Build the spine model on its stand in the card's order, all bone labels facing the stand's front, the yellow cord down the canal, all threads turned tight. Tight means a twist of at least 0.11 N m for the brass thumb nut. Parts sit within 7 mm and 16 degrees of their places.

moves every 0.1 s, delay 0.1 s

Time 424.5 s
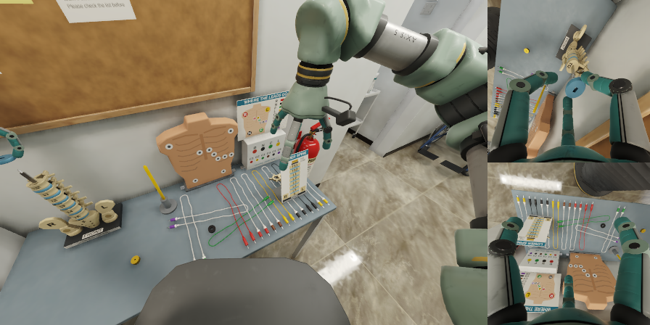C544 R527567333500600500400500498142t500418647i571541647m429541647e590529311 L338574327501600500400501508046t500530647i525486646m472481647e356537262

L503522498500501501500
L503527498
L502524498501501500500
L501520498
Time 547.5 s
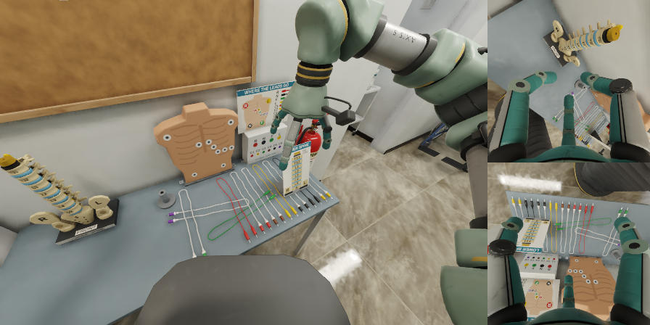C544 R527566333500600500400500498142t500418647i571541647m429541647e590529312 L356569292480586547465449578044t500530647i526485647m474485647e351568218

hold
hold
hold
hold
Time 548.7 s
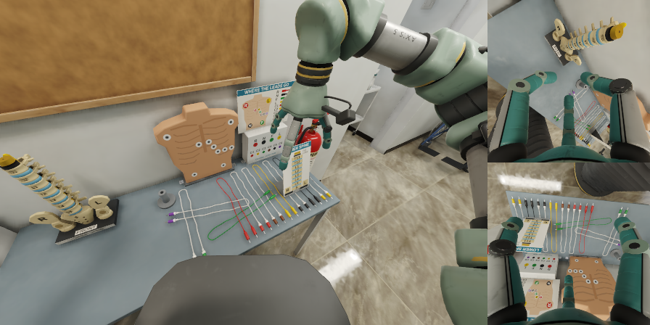C544 R527566333500600500400500498142t500418647i571541647m429541647e590529312 L357570291480586547465449579044t500530647i526485647m474485647e351568217

done
